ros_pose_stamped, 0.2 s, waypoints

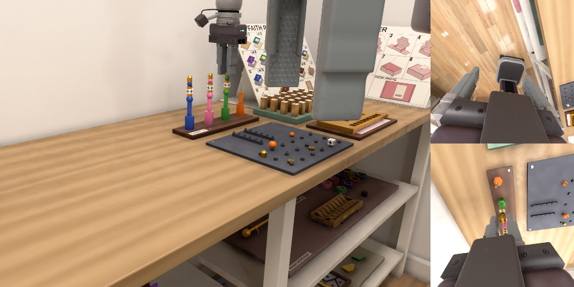R 382 -583 144, 0 1 -100, -63 78 1, 22. L 470 197 254, 0 0 -100, 0 -100 0, 94. Base. Camera 576 457 303, -15 -93 -33, -99 15 3
right_pose: {position: {x: 0.3819, y: -0.5833, z: 0.1443}, orientation: {x: 0.333, y: -0.943, z: -0.003, w: 0.000}}
right_gripper: {position: 0.0216}
left_pose: {position: {x: 0.4698, y: 0.1974, z: 0.2542}, orientation: {x: -1.000, y: 0.000, z: 0.001, w: 0.000}}
left_gripper: {position: 0.0940}
base: {forward: 0.0000, left: 0.0000, turn_left: 0.000}

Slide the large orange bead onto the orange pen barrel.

right_pose: {position: {x: 0.3808, y: -0.5811, z: 0.1608}, orientation: {x: 0.332, y: -0.943, z: -0.003, w: 0.000}}
left_pose: {position: {x: 0.4699, y: 0.1973, z: 0.2542}, orientation: {x: -1.000, y: 0.000, z: 0.001, w: 0.000}}
base: {forward: 0.0003, left: 0.0003, turn_left: 0.001}
